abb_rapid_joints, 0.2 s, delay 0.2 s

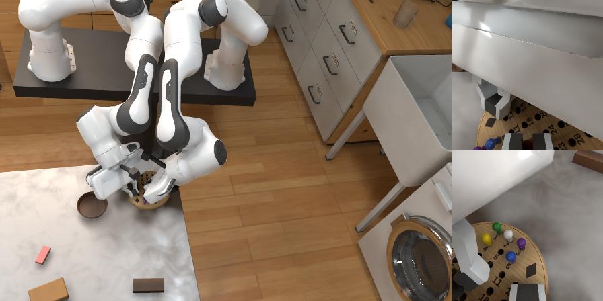R joints -93 -75 107 108 139 50 93, 712 -39 29, 62 51 -60, 63 -78 0, 0. L joints -119 -54 126 91 91 76 36, 692 13 41, -5 -67 -74, -87 39 -30, 8. Camera 1367 -59 1227, -55 23 -80, 11 97 20
T_ROB_R: MoveAbsJ [-92.8,-74.9,107.4,107.6,139.0,50.4,92.6], vmax, fine, tool0;
T_ROB_R: g_MoveTo 0.0;
T_ROB_L: MoveAbsJ [-119.1,-53.6,126.1,91.3,91.0,75.6,36.0], vmax, fine, tool0;
T_ROB_L: g_MoveTo 8.2;

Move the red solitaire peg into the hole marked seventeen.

T_ROB_R: MoveAbsJ [-93.1,-75.3,107.8,107.1,138.9,50.3,92.6], vmax, fine, tool0;
T_ROB_L: MoveAbsJ [-119.0,-53.6,126.0,91.4,91.0,75.6,36.0], vmax, fine, tool0;
T_ROB_L: g_MoveTo 23.2;
